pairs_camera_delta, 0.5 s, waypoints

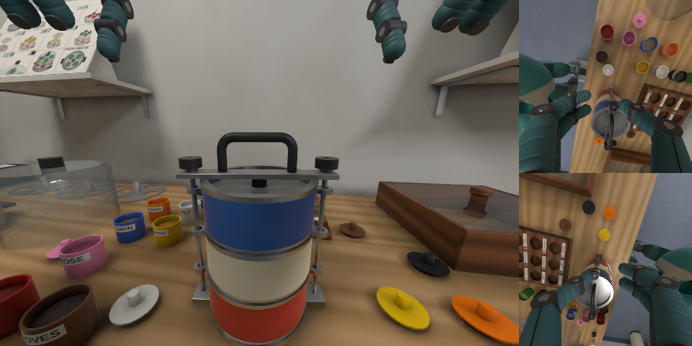R 136 -121 143, 0 97 24, 13 24 -96, 36, tips 0 -27 146, 12 26 147, -12 27 146. L -149 -122 142, -1 97 24, -3 -24 97, 40, tips 0 29 145, 12 -28 146, -12 -28 146. Base. Head 9 14. Camera 229, 0 -97 -25

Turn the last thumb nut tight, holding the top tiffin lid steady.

done
